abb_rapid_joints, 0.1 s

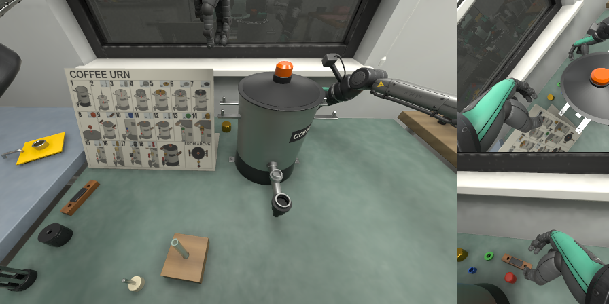R joints 104 45 -94 65 -78 43 -142, 736 -225 831, 0 57 -82, 98 -18 -13, 38, tips 15 21 124, 24 73 125, 7 74 125, -10 40 66, -22 39 59. L joints 122 18 -70 64 79 -92 27, 640 46 1079, -12 5 -99, -94 32 13, 39, tips 16 -20 125, 24 -74 126, 6 -73 125, -10 -40 66, -22 -39 59. Torso joints 135. Base. Head 2 30. Camera 209 2 1168, 69 3 -72, 3 -100 -1
T_ROB_R: MoveAbsJ [104.1,45.5,-94.3,65.0,-77.8,42.6,-141.6], vmax, fine, tool0;
T_ROB_R: g_MoveTo 37.8;
T_ROB_R: Set_thumb [14.7,20.6,124.2];
T_ROB_R: Set_index [23.6,73.2,125.4];
T_ROB_R: Set_middle [6.6,73.6,125.0];
T_ROB_R: Set_ring [-9.7,40.0,66.1];
T_ROB_R: Set_little [-21.5,39.2,59.4];
T_ROB_L: MoveAbsJ [122.0,18.0,-70.2,63.8,78.7,-92.5,26.6], vmax, fine, tool0;
T_ROB_L: g_MoveTo 38.6;
T_ROB_L: Set_thumb [15.5,-19.8,124.7];
T_ROB_L: Set_index [23.8,-73.6,125.8];
T_ROB_L: Set_middle [6.0,-73.4,124.9];
T_ROB_L: Set_ring [-9.9,-40.3,66.1];
T_ROB_L: Set_little [-21.6,-39.3,59.2];
Set_torso [134.7];
Set_base [0.0,0.0,0.0];
Set_head [2.0,30.4];

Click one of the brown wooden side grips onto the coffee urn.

T_ROB_R: MoveAbsJ [101.5,44.2,-94.9,65.3,-79.0,39.3,-140.7], vmax, fine, tool0;
T_ROB_R: g_MoveTo 37.6;
T_ROB_R: Set_thumb [14.9,21.2,124.2];
T_ROB_R: Set_index [23.6,73.3,125.3];
T_ROB_R: Set_middle [6.6,73.7,125.0];
T_ROB_R: Set_ring [-9.8,40.6,65.6];
T_ROB_R: Set_little [-21.3,39.1,59.5];
T_ROB_L: MoveAbsJ [116.8,27.6,-67.7,75.1,82.4,-92.8,19.9], vmax, fine, tool0;
T_ROB_L: g_MoveTo 38.8;
T_ROB_L: Set_thumb [15.4,-20.0,124.7];
T_ROB_L: Set_middle [5.3,-73.9,125.3];
T_ROB_L: Set_ring [-10.0,-40.6,65.7];
T_ROB_L: Set_little [-20.9,-39.0,59.3];
Set_base [-0.2,-0.2,0.0];
